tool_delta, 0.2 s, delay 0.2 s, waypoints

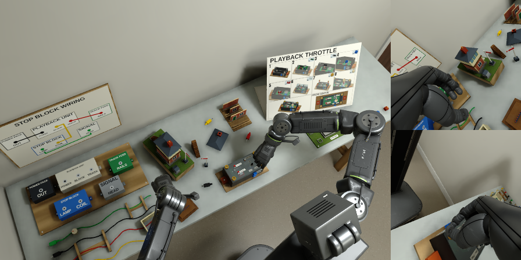R 295 1326 584, 0 100 0, -58 0 -81, 0, tips 20 39 101, 17 48 105, 6 38 58, -8 35 53, -18 34 48. L -74 1173 417, 0 100 1, 35 1 -94, 24, tips 13 -21 104, 20 -57 105, 5 -58 105, -8 -34 55, -18 -33 50. Base. Camera 2256, 2 87 49, 100 -2 0

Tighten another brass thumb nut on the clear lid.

R495499500500500500510t490485504i499507501m500500499r500500500l500500499 L499497501500500500499t500499500m500500500r500500499l500500500 B500500500
